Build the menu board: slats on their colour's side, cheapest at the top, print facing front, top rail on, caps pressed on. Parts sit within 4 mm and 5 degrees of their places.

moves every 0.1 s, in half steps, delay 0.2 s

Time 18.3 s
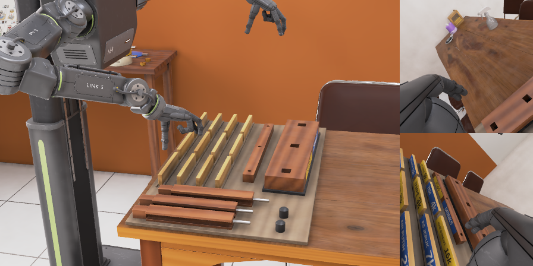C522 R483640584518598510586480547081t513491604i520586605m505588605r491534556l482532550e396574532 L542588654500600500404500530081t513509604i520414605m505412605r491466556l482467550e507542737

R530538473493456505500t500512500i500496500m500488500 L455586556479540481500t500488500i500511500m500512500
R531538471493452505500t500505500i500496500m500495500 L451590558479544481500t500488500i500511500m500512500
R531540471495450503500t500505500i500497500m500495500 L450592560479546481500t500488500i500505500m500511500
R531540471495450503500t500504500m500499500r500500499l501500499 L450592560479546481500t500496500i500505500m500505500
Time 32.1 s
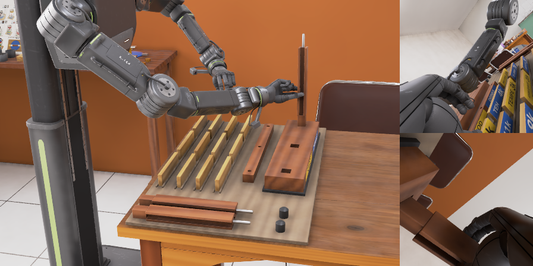C522 R572640663597496476523498597021t506524603i520558605m504557604r492536547l481536543e467618607 L513648690514581442481559578030t513482604i520440605m505439605r492466556l482467550e467583779

R497482495499500501500e505494483
R497452497499500499500e514482469
R500438500497500503500e521472465
R503438505495498506500t504520493e523468475
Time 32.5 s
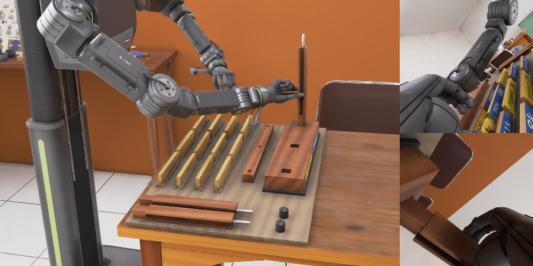C522 R572639663597497476524498597021t507523603i520558605m505556604r492536547l481536543e467618606 L513648690513581442481559578030t513482604i520440605m505439605r492466556l482467550e467583779

R503454505494498513500e523468483
R505470507492498515500
R507480507491498516500
R509486505493498517500
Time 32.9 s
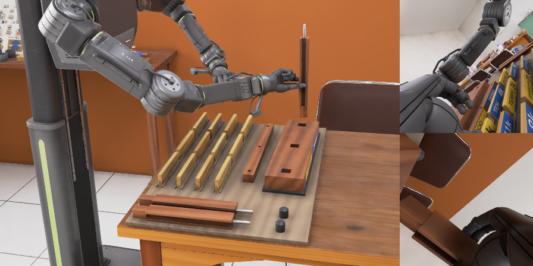C522 R573631663597500477523502597021t509523603i521558605m505556604r492536547l481536543e470614601 L513648690513581443481559578030t513482604i520440605m505439605r492466556l482467550e467582779

R509488505493498517500
R507488504493498517500
R507488504491498519500t502520494i498489497m500492498
R507488504491498519500
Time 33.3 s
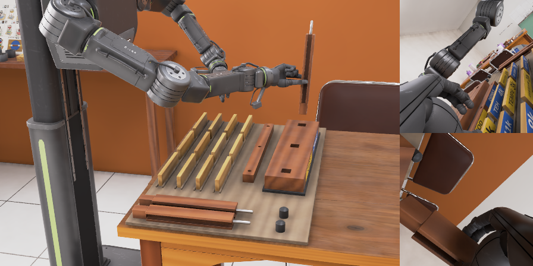C522 R574629664597508478522508597021t509523603i521558605m505556604r492536547l481536543e474608600 L513648690513581443481559578030t513482604i520440605m505439605r492466556l482467550e467582779

R510488504491500519500
R510488504493500517500
R509488502491500516500
R507488501492498515500e519456512
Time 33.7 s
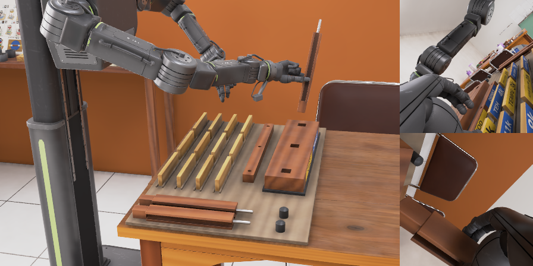C522 R576628665596517478520515597021t508523603i521558605m506556604r492536547l481536543e479599600 L513648690513581443481559578030t513482604i520440605m505439605r492466556l482467550e467582779

R504490501495498512500e512472511
hold
hold
hold
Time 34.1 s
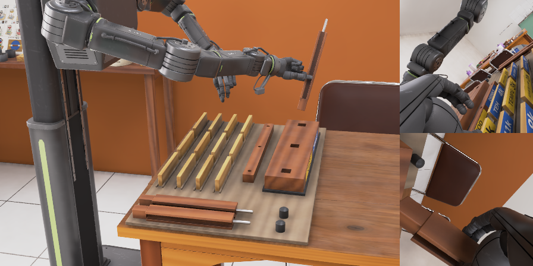C522 R578627666595523478518520596021t508523603i521557605m506556604r492536547l481536543e482592601 L513648690513581443481559578030t513482604i520440605m505439605r492466556l482467550e467582779

hold
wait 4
R496496496
hold
hold
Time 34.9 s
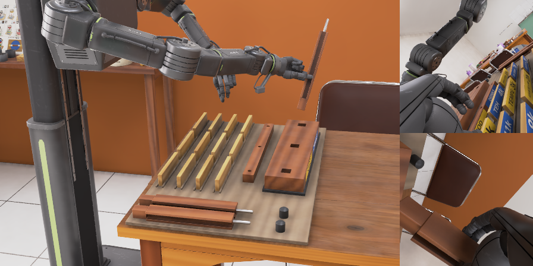C522 R578627666594524478517520596021t508523603i521557605m506556604r492536547l481536543e482592602 L513648690513581443481559578030t513482604i520440605m505439605r492466556l482467550e467582779

Rt502520493i498490497
hold
hold
R493516496505504497500
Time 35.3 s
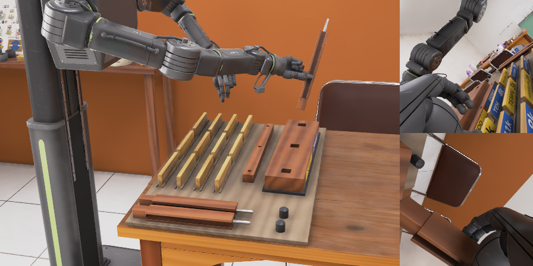C522 R578627666594524478517520596021t507523603i521557605m506556604r492536547l481536543e482592601 L513648690513581443481559578030t513482604i520440605m505439605r492466556l482467550e467582779

R490534494510506495500
R487548491514508494500
R487548491514508494500
R490536494
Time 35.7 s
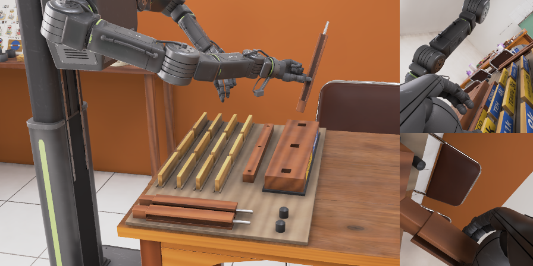C522 R577630665594524477520517597021t507523603i521557605m506556604r492536547l481536543e481595601 L513648690513581443481559578030t513482604i520440605m505439605r492466556l482467550e467582779

R493520496505504497500
hold
hold
hold
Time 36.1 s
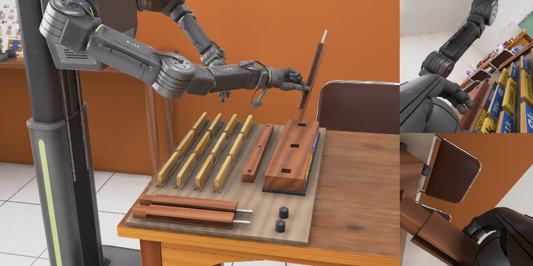C522 R576635664594523475523512597021t507523603i521557605m506556604r492536547l481536543e477603603 L513648690513581443481559578030t513482604i520440605m505439605r492466556l482467550e467582779

hold
R499506499503500497500
R500514500505500497500
R504518501
R506516502
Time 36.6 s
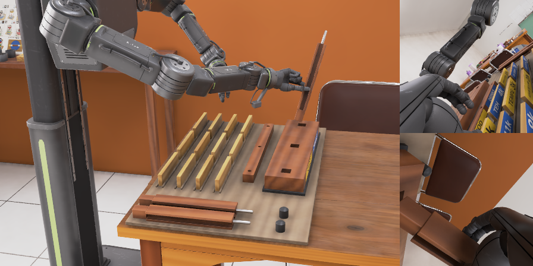C522 R576636664594522475523511597021t507523603i521557605m506556604r492536547l481536543e477604603 L513648690513581443481559578030t513482604i520440605m505439605r492466556l482467550e467582779

R512510505
R512506508
R512504508
R510502506e504490528
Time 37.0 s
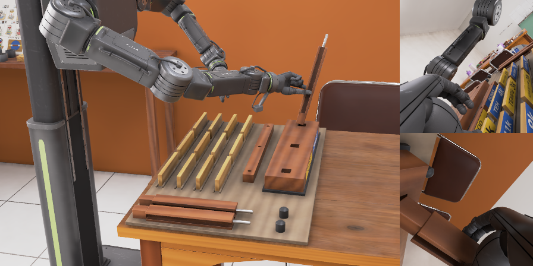C522 R577639665594522475523509597021t507523603i521557605m506556604r492536547l481536543e476606607 L513648690513581443481559578030t513482604i520440605m505439605r492466556l482467550e467582779

R501502501502500494500e498500517
R494502498505500488500e488516508
R481504491510500480500
R474508485514500472500i499492498e460560494
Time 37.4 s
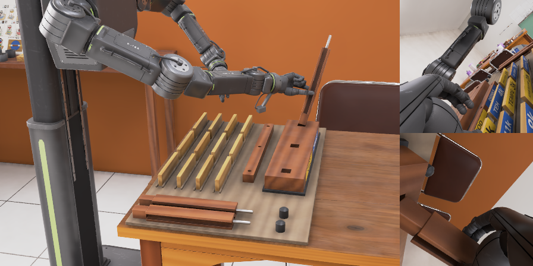C522 R580640666594521475523509597021t506523603i520557605m506556604r492536547l481536543e476606611 L513648690513581443481559578030t513482604i520440605m505439605r492466556l482467550e467582779

R468512479517500469500e461556489
R466516478516500466500e472540486
R466520481515500471500e482522490
R469524486513500474500e493510496
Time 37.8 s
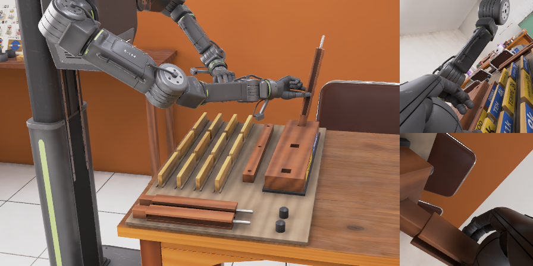C522 R577641665596512476524500597021t506523603i521557605m506556604r492536547l481536543e471613610 L513648690513581443481559578030t513482604i520440605m505439605r492466556l482467550e467582779

R477530490
R487528494505498488500
R493524496
R494518498
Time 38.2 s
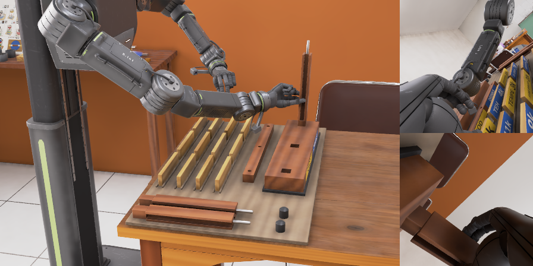C522 R573644662597500476524489597021t506523603i521557605m506556604r492536547l481536543e469616608 L513648690513581443481559578030t513482604i520440605m505439605r492466556l482467550e467582779

R496512499500500500500
hold
hold
hold
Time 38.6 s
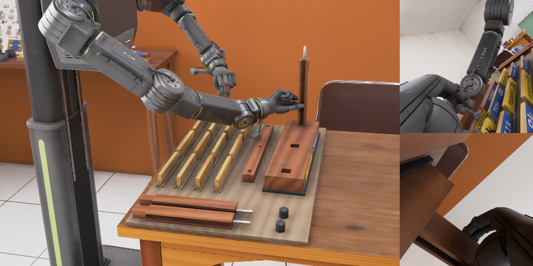C522 R572648662597498477522488597021t506523603i521557605m506556604r492536547l481536543e469616610 L513648690513581443481559578030t513482604i520440605m505439605r492466556l482467550e467582779

hold
R497498497t502510497i499496499m500495499 L500500497505508494500
R497496497t501500500i500499500m500499500 L501502496511518488500
Rt500499500i500501500m500501500 L504502493516528482500
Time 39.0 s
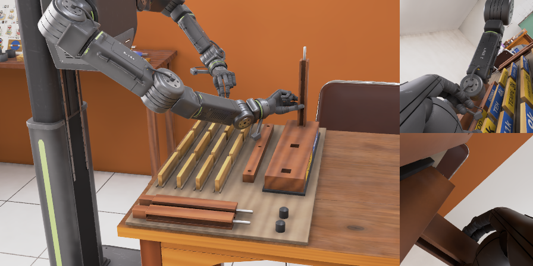C522 R572648662597498477523488597021t506523603i521557605m506556604r492536547l481536543e469616611 L513648690513581443481559579030t513482604i520440605m505439605r492466556l482467550e467582779

Rt500499500i500502500m500502500 L508502491519536479500
Rt500499500i500504501m500503501 L511502488521540479500
Rt500498500i500504501m500504501 L513500488521542479500
Rt502491501i500511501m500511501r500500502l500499503 L515500486521542479500
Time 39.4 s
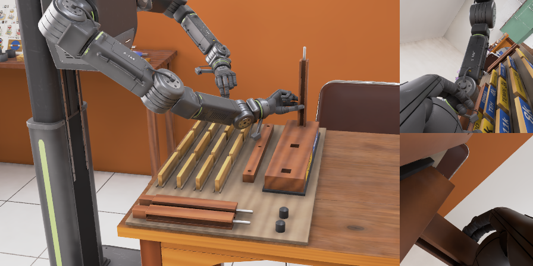C522 R572648662597498477523488597024t506520603i521558604m506556604r492536547l481536543e469616611 L514649689513584447499554584030t513482604i520440605m505439605r492466556l482467550e469583778

R494492500t504492501i500512500m500513501r500499503 L516500488521542479500
R483474504t505494501i499508500m500514502r500498506l500499503 L516500488522544482500
R468454506i499501500m500506501l501499504e489512450 L515500486522544482500
R441444509t502499500i500497500m500499500r500500503l500499503e477522429 L515498486522544482500
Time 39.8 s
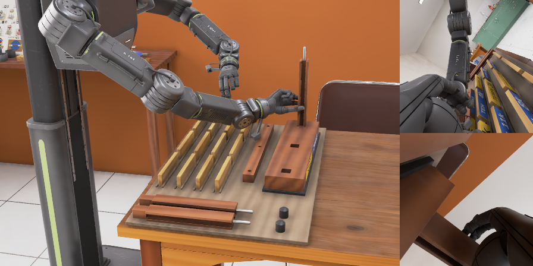C522 R572647662597498477523488597043t509513604i521569605m506567605r492535549l481535545e469616610 L517649687511588454524543587030t513482604i520440605m505439605r492466556l482467550e473587775

R417446506500500503500t501500500i500497500m500496500r500500503e466528421 L513498485520544483500
R404462479504498514500t501500500r500500502l500500501e455528401 L512498484520546483500
R405478442506498527500r500500502l501499502 L509498484519546485500
R412494406509496538500 L508498485520546486500
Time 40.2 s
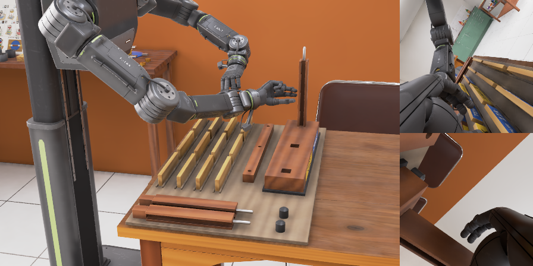C522 R563640663597500477523488597044t512512604i520567605m506568605r492534554l481533548e466619601 L519649686509592461548530582030t513482604i520440605m505439605r492466556l482467550e479590771

R423504385511496545500 L506500487520546486500
R429510375511494548500 L504502487519546488500
R432514372513494549500 L501502490519548488500e544506456
R432516369511496550500 L498502490519548490500e548494455
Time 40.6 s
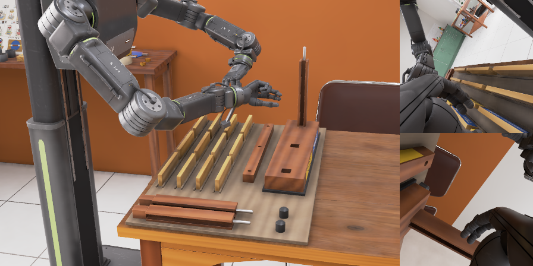C522 R550640650596520479524488596043t512511604i520567605m506567605r492534556l482533550e459620581 L521649684507595469570517570030t513482604i520440605m505439605r492466556l482467550e486593764

R430516368513496552500 L497504492519548490500e551482455
R429518367513498552500 L494506492518548492500e551476455
R427518368513498552500 L491508492518548492500e551470455
R426520370513498552500 L490510494518548495500e550466453
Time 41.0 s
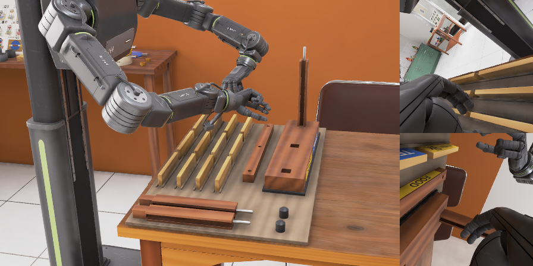C522 R539643630588546484524489596043t512511604i520567605m506567605r492534556l482533550e453609559 L521650683506597477586507550030t513482604i520440605m505439605r492466556l482467550e493593758

R426520370512498553500 L490512494518548495500e548468449
R423522370512496553500 L488514495517548496500e548462446
R422522371513498552500 L490518496517550496500e549458439
R420522370513498552500 L490520496515550498500e549454433
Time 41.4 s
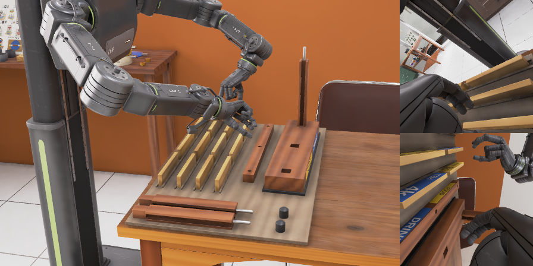C522 R527647611572568489524489596043t512511604i520567605m506567605r492534556l482533550e445592544 L519652682504599485596501526030t513482604i520440605m505439605r492466556l482467550e501588751

R422522371511500550500 L491522498517548499500e545458428
R426518378511500548500e500386497 L493524499516546501500e540462428
R431516385510500543500e481432494 L494524500514542499500e534468429
R427520389508498545500e464472487 L496524499511538499500e529472432
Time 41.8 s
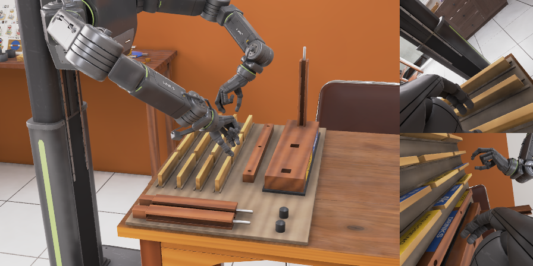C522 R514652592552585497524489596043t512511604i520567605m506567605r492534556l482533550e442570538 L518656681501600492600499499030t513482604i520440605m505439605r492466556l482467550e508582741

R418526387506498548500e457496483 L497520497510532501500e523478438
R411530383506498551500e457508486 L499516499508526500500e517484448
R408532381507498552500e458522484 L499510499e512490462
R414530389507496549500e464530487
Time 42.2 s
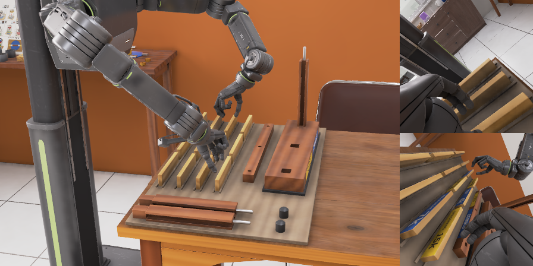C522 R503655576532595503525489596043t512511604i520567605m506567605r492534556l482533550e437563536 L517660681500600499598500479030t513482604i520440605m505439605r492466556l482467550e513577731

R427526405505498542500e474530490
R445518430502498531500e484526497 Le501502496
R466510457501500520500
hold
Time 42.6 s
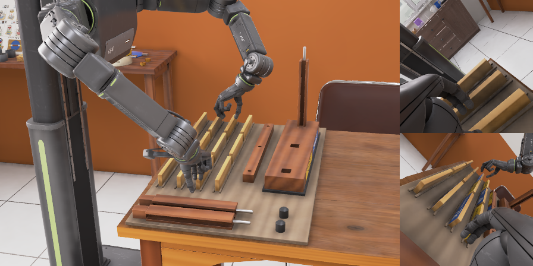C522 R489660560508599508526490596043t512511604i520567605m506567605r492534556l482533550e430566534 L517661681500600501597500474030t513482604i520440605m505439605r492466556l482467550e514576727

hold
hold
hold
hold
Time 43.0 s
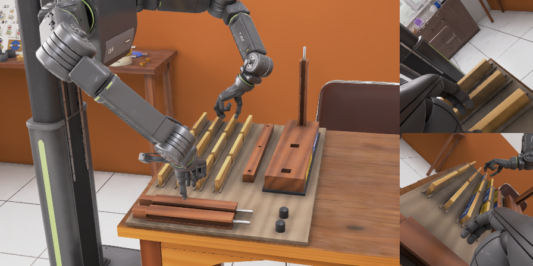C522 R486661556502600508527491596043t512511604i520567605m506567605r492534556l482533550e428568533 L518661681500600501597500474030t513482604i520440605m505439605r492466556l482467550e514576727

hold
hold
R500500503 L499500504
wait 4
R500514503
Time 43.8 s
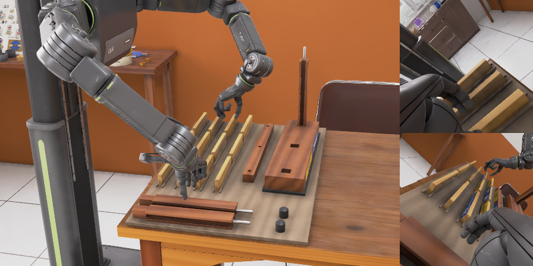C522 R486661556502600508527492596043t512511604i520567605m506567605r492534556l482533550e429568533 L518661681500600500597500474030t513482604i520440605m505439605r492466556l482467550e514576727

R501528501497498500500e510530504
R501536501
R501532501
R499520501
R499510501
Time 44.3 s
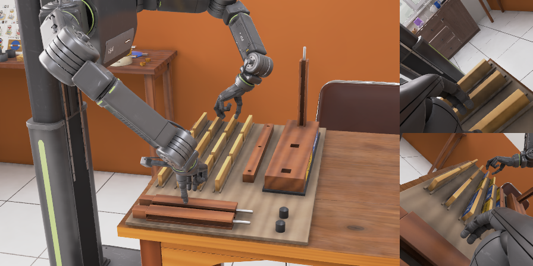C522 R487664556502600508526492596043t512511604i520567605m506567605r492534556l482533550e430571534 L518661681500600500597500474030t513482604i520440605m505439605r492466556l482467550e514576727

R499506504
R500508508e499516501
R502514510
R500516508
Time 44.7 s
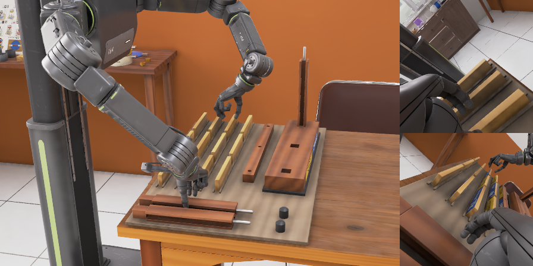C522 R487667556502600507526493596043t512511604i520567605m506567605r492534556l482533550e430573534 L518661681500600500597500474030t513482604i520440605m505439605r492466556l482467550e514576727

R499512501
R497506495e494518500
Re497512500
hold
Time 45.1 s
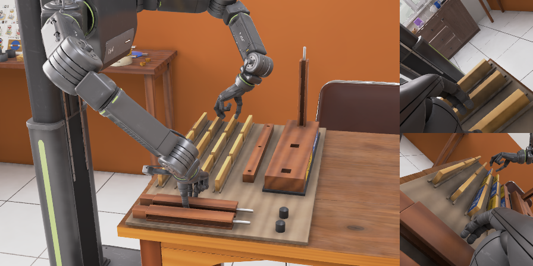C522 R487670557502600507526493596043t512511604i520567605m506567605r492534556l482533550e431576534 L518661681500600500597500474030t513482604i520440605m505439605r492466556l482467550e514576727

hold
hold
hold
R499502501501500499500t500501500i500498500m500498500
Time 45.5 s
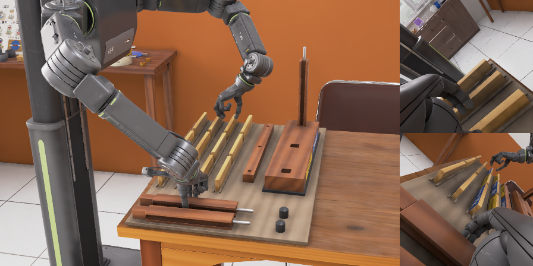C522 R487670556502600507526493596043t512512604i520567605m506567605r492534556l482533550e430577534 L518661681500600500597500474030t513482604i520440605m505439605r492466556l482467550e514576727

R499504501t500505500i500495500m500495500
R499504501i500495500m500495500e499514501
Rt500505500i500495500m500495500
Rt500504500i500495500m500495500
Rt500499500i500495500m500495500
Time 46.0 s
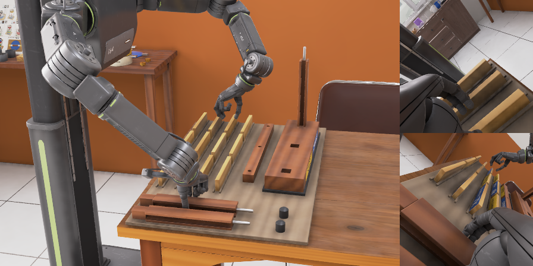C522 R487671556502600508526492596035t512515604i520563605m506563605r492534556l482533550e430578534 L518661681500600500597500474030t513482604i520440605m505439605r492466556l482467550e514576727

Ri500495500m500495500
Ri500500499m500495500
Ri500501500m500494500
Rt501505500i500497500m500498499
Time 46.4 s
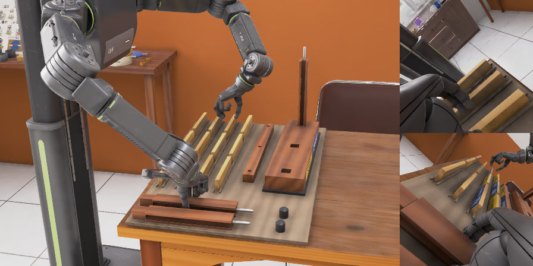C522 R487671556502600508526492596030t512516604i520558606m506557606r492534556l482533550e429579534 L518661681500600500597500474030t513482604i520440605m505439605r492466556l482467550e514576727

R497500500t501515498i499492499m499494497r500500498l500501498
Rt502523494i499488497m499490495l500500498
Rt502524493i498488496m499488494r500500497l501500498
Rt503523493i498487496m500486494l501500498
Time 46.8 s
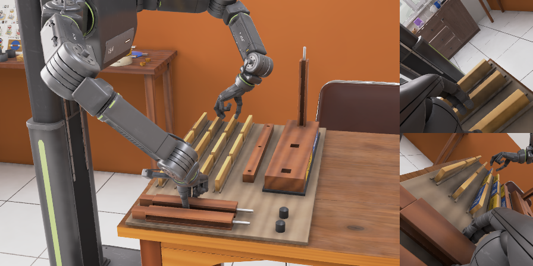C522 R487671556502600508526492596026t512518604i520556605m505556606r492534555l482533549e429579534 L518661681500600500597500474030t513482604i520440605m505439605r492466556l482467550e514576727

Rm500485494r500500498
Rr500500498l500500498
Rr500500498l500500498
hold
R499494501t502521494i499487496r500500498l500500498
R500468503
R509440508500500497500
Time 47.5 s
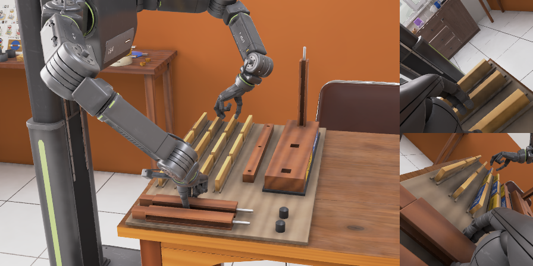C522 R487671556502600507526492596024t513520604i519555605m506556606r492534551l482533545e429579534 L518661681500600500597500474030t513482604i520440605m505439605r492466556l482467550e514576727

R534420525497500489500r499501498l500501499e483470493
R561414543493498478500e496472496
R584416556487496470500e508474500
R597420565485496465500e526474504
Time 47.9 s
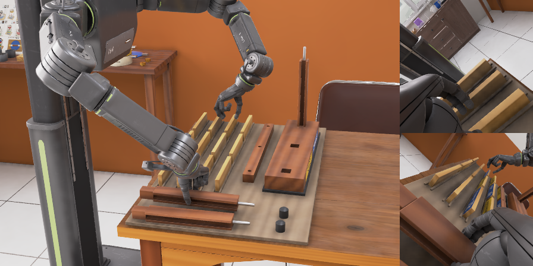C522 R489664557504600507526492596024t513519604i520555605m507556606r492534549l482533544e427575533 L518661681500600501597500474030t513482604i520440605m505439605r492466556l482467550e514576727

R603424571484496461500e536474508
R605428572483496458500e546472512 L499498501
R604432576483494458500
R602436581482494457500
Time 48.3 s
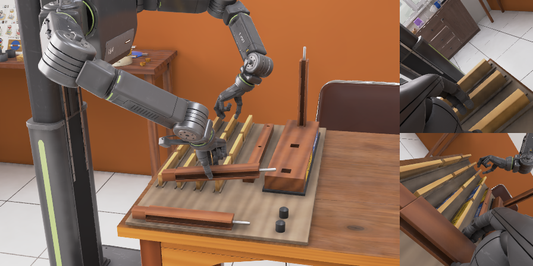C522 R503652566521598500523495597024t513519604i520555605m507557606r491535548l482534543e429571533 L518661681500600501597500474030t513482604i520440605m505439605r492466556l482467550e514576727

R601438585482494454500
R600442589482494454500m498484493r500501499l500501499
R596446591480494453500
R593452597480494453500
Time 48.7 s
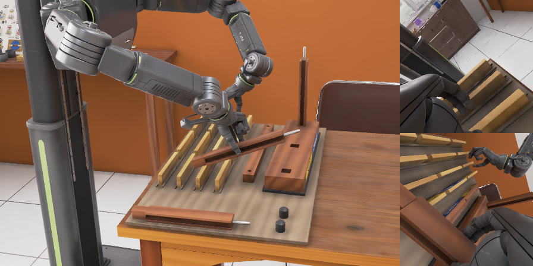C522 R521642577542590492519500598024t513519604i520555605m507557606r491535548l482534543e438566536 L518661681500600501597500474030t513482604i520440605m505439605r492466556l482467550e514576727

R588456600482494451500
R584460599482494451500e620400621
R579466597479494452500e606428621
R576470592477496450500e590464612
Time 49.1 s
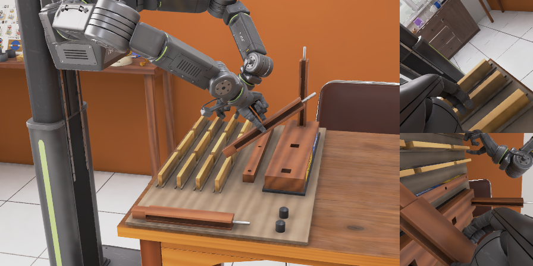C522 R537634592563576485517505598024t513519604i520555605m506556606r491535547l482535542e454555546 L518661681500600501597500474030t513482604i520440605m505439605r492466556l482467550e514576727

R573476592477496450500e578496599
R569482594477496450500e567522584
R565488598477496453500e559546572
R561494597479496454500e550566558
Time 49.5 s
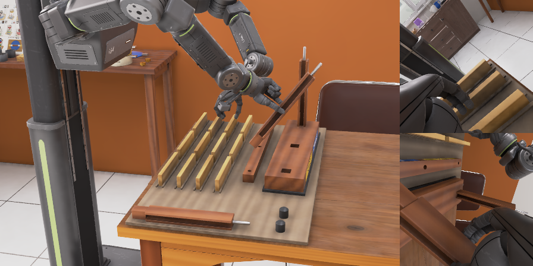C522 R550628607581555480516511598024t513519604i520555605m506556606r491535547l482535542e469546564 L518661681500600500597500474030t513482604i520440605m505439605r492466556l482467550e514576727

R558508579482496463500e541582544
R553518552487498472500e529586528
R536520526
hold
